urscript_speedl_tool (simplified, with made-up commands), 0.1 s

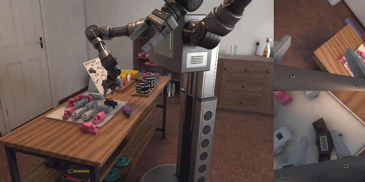R -198 508 1483, -24 90 36, 83 0 56, 46. L 8 76 739, -74 66 -11, -33 -21 92, 110. Base. Camera 597, 0 31 95, 100 0 0

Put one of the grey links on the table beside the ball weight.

right: speedl(in_tool([0.217, -0.005, 0.072, 0.43, 0.00, -0.79]), a=5)
right: rq_move(149)
left: speedl(in_tool([0.000, 0.000, 0.000, 0.00, 0.00, 0.00]), a=5)
left: rq_move(0)
set_base([0.000, 0.000, 0.00])
